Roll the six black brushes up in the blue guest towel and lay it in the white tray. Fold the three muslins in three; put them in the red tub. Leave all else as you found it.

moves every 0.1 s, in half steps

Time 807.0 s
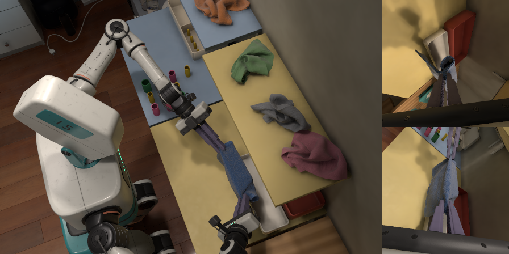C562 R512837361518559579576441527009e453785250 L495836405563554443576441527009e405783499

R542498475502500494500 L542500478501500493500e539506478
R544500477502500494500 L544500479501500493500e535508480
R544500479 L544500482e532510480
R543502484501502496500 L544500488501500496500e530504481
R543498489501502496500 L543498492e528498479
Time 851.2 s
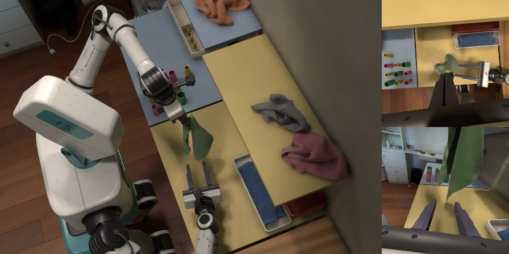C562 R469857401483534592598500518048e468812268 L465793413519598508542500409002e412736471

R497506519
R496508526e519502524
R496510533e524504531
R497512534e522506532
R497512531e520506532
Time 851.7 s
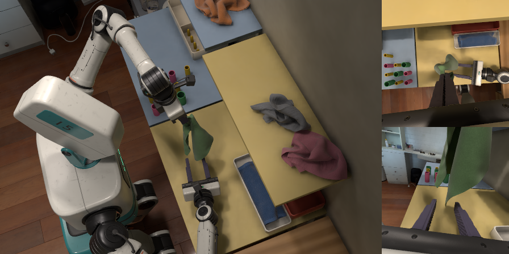C562 R468860409483534592598500518048e473814275 L465793414519598509542500409002e412736471

R497510529e516504527
R496508520e512504523
R498504514e508500515
Re505498507
hold
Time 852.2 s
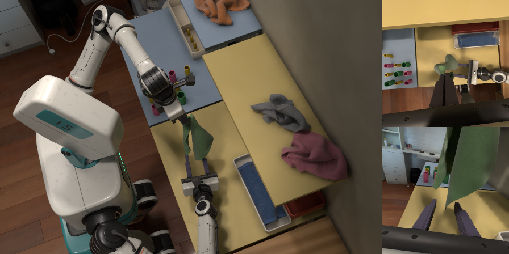C562 R467861413483534592598500518048e475815280 L465793413519598509542500409002e412736471

hold
R500500500500500500493
hold
hold
hold
R500500500500500500492
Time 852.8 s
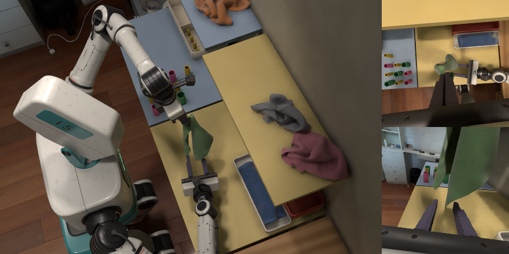C562 R467861413483534592598500518041e475814280 L465793414519598508542500409002e412736471

hold
R500500500500500500492
hold
R500500500500500500491
hold
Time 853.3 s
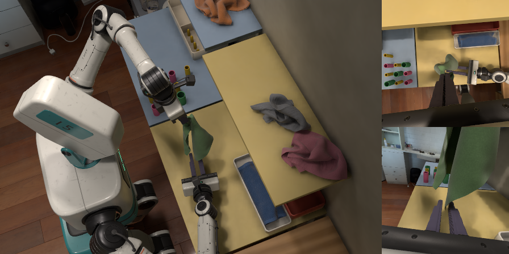C562 R467861413483534592598500518016e475814280 L465793414519598508542500409002e412736471

R500500500500500500493
hold
R500500500500500500491
hold
hold
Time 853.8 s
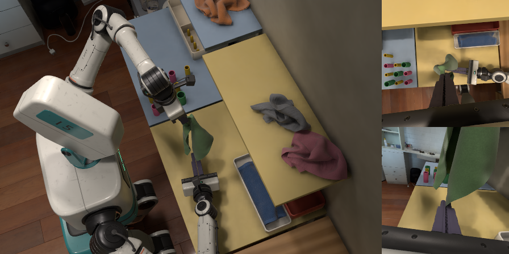C562 R467861413483534592598500518002e475814280 L465793414519598508542500409002e412736471

hold
hold
hold
hold
hold
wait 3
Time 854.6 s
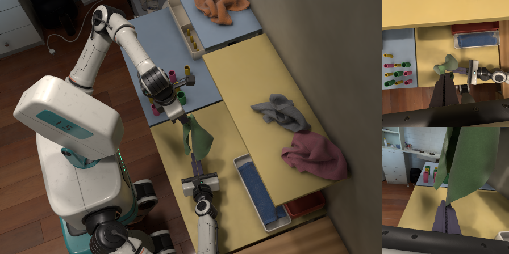C562 R467861413483534592598500518002e475814280 L465793414519598508542500409002e412736471

R502494494497498500500 L496500507497494500500
R505488488 L493500515494488498500
R506482484496498499500 L490500521493484496500
R507480482493498499500 L491502523491482498500
R508478481491496498500 L491504523492480501500
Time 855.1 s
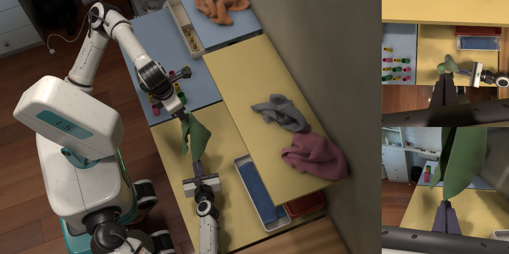C562 R468858411482537591598500519002e477808278 L463793417520598506550495414002e408737476

R507476482491496498500 L491504526490478499500
R508474481491496498500 L489504528490476499500
R508472481491496498500e505452491 L488504529488476498500
R507470480490496499500 L489506528488476498500
R508468481488496498500 L489508528487474500500e465512528
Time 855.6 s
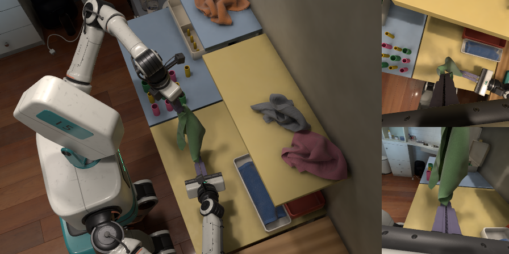C562 R471850405480546587597500523002e478796275 L460795425521598500569485429002e401741484

R508468481488496498500 L489510528487472500500
R508464481487496497500 L491510529484472500500
R508462481487496497500 L490514531483472501500
R508462481487496497500 L490518531480472502500
R508460481485496496500e495458496 L491518529480472502500
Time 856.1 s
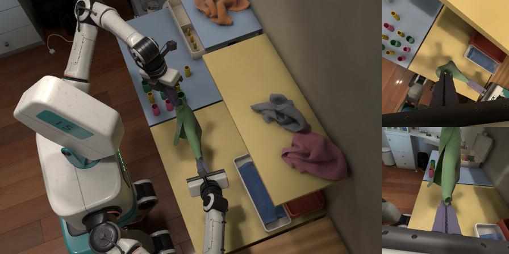C562 R473841399479556580597500526002e477784273 L457798433522597490585476453002e391747493

R508458481485494496500e497456503 L492520528479472503500
R507458482484494497500 L491522526479472503500
R507458485485496496500 L492524525479472506500
R506458487484496494500 L493522523481472507500
R506458487484496494500 L495522522481474507500
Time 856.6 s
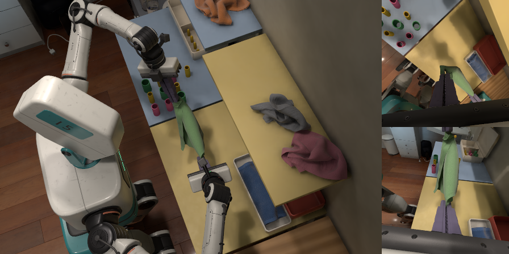C562 R475829395478568570595500530002e476774274 L455804440522595477595474482002e382757500

R505458491485496496500 L493522520482474509500
R502460494485496496500 L494522519484474510500
R503462497485496496500 L496520517484476510500
R501462498487496497500e502462523 L497520516484478510500e478516507
R500462500488498498500 L497520513484478510500
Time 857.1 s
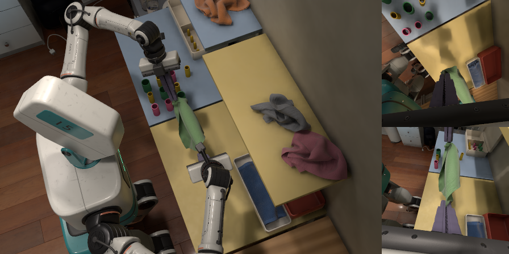C562 R476818393479578559594500533002e477764279 L454810445521592466598481509002e375764503

R498464499488498495500 L495518512487480510500
R500468500488498495500 L495518512487482510500
R500470500490498497500 L499516510487482510500
R500472503491498498500 L499516507487484510500
R500472503493498496500 L498516506488486508500
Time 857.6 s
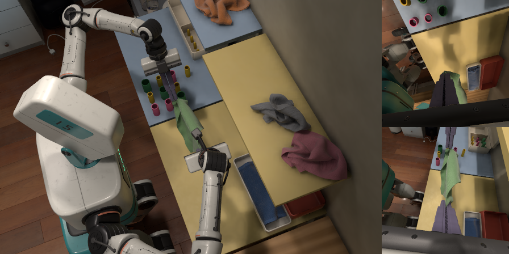C562 R476809393481584551594500534002e477757285 L453815448519589457596493528002e372768505

R497476503493498496500 L498514506491486508500
R497480503494498498500 L498512506492488509500
R499488502
R500496500 L500502500499498502500
hold
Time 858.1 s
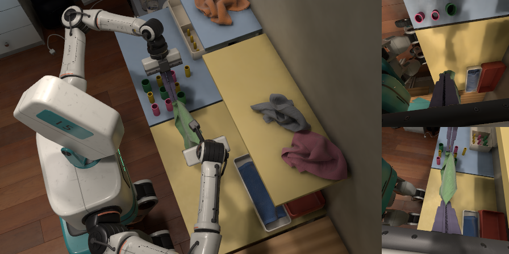C562 R476805394482587547594500535002e477753288 L452817449518587454593500536002e371770505

L500500500
hold
hold
hold
hold
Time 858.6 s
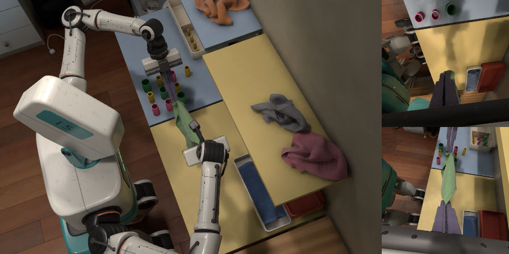C562 R476805394482586547594500535002e477754288 L452817449518587454593500536002e371770505

hold
hold
hold
hold
hold
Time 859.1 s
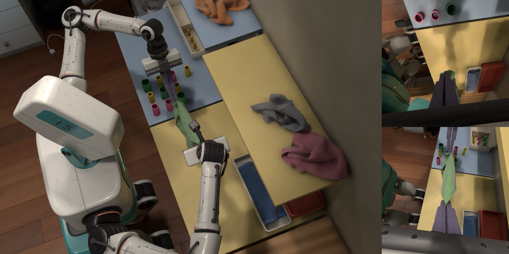C562 R476805394482586547594500535002e477754288 L452817449518587454593500536002e371770505

hold
hold
hold
hold
hold
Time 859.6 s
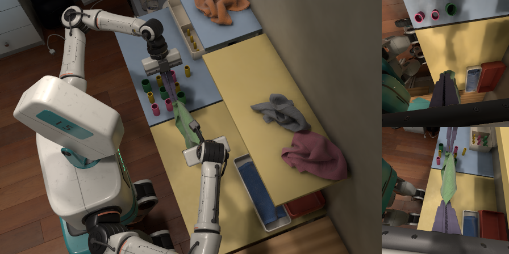C562 R476805394482586547594500535002e477754288 L452817449518587454593500536002e371770505

hold
hold
hold
hold
hold
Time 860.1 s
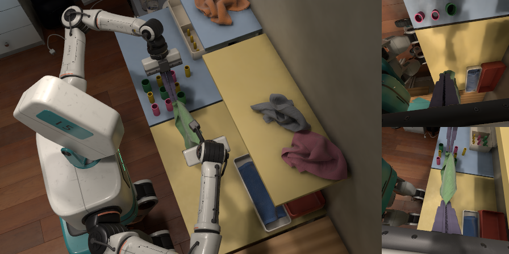C562 R476805394482586547594500535002e477754288 L452817449518587454593500536002e371770505

hold
hold
hold
hold
R500496500 L503506497496500499500
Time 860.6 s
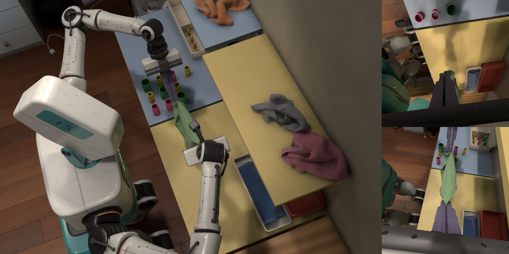C562 R476805394482586547594500535002e477754288 L452817449518587454593500536002e371770505

R499492502e495488503 L504514493493500496500
R497488503e493486505 L503520490490500497500
R499486502498500499500e498492506 L504520485490500497500
R499486502e499494504 L507522482488500495500
R497484503 L508524481487500494500
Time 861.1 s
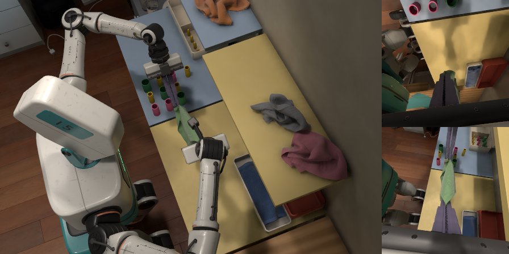C562 R476802394483587547594500535002e476751289 L454822445521581446593500536002e369774506

R497482503 L508526481487500494500
R497482503 L508526478485500496500
R497482503 L511526475485500496500
R496480505498500499500 L512526473484500494500
R496480505 L512526471484500494500
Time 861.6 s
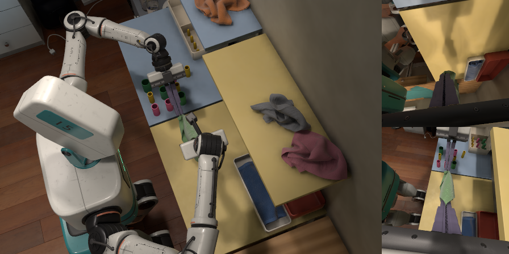C562 R475797395483587546594500535002e475749291 L457829439524572435594500535002e369778507

R497480503 L512526471485498493500
R497478503 L512524468485498493500
R495478503 L513522466484500494500
R495480503497500500500 L513520466485500496500
R497480503 L514520465487500494500e521508500
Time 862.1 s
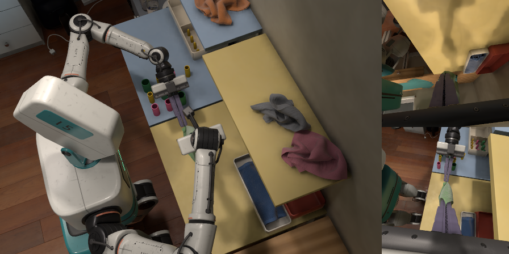C562 R474791396483588545594500535002e475747293 L460836430528560425593500536003e372782507

R497480503 L513518464487500494500e525506498
R497482503 L514518465488500495500
R497482503 L513516466490500497500
R497482503 L513514466490500497500
R499484502e493488505 L512512468490498497500
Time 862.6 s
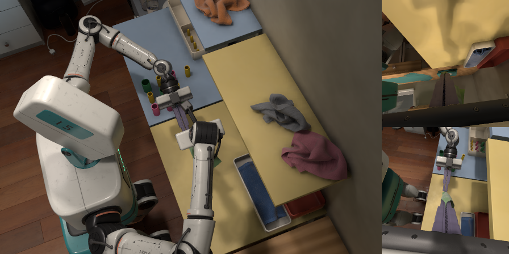C562 R473787397483588545594500535002e474745295 L464840420530550419594500535002e379785507

R499486502 L511510472491498495500
R497488503 L508508475493500496500
R497488503498498499500 L508508478494500498500
L506506487
R500496500500500500500
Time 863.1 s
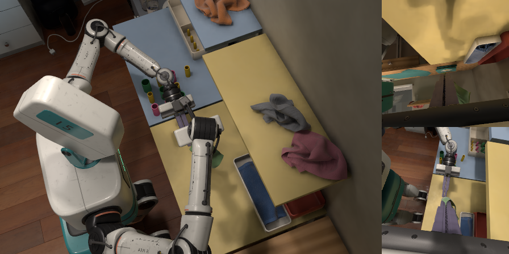C562 R472784398484588544593500536002e473742296 L466842414532544416593500536002e383789506

hold
hold
hold
hold
hold
